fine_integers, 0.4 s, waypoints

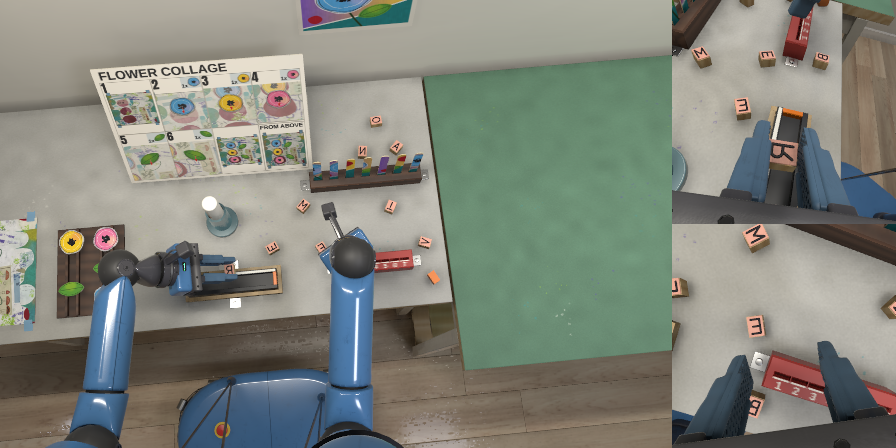R 465 -242 111, 30 6 -95, 48 -87 10, 56. L 438 -8 116, 4 -80 -60, -100 -6 2, 25. Base. Camera 198 -206 1383, 24 -2 -97, -9 -100 0
46498,-24220,11115,29805,7934,4868,5590,43787,-766,11639,17285,-16067,8434,2482,0,0,0

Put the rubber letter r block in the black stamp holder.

47503,-13266,11115,29779,7135,10659,4441,42481,6885,10139,16663,-16650,8327,1365,0,5,-1
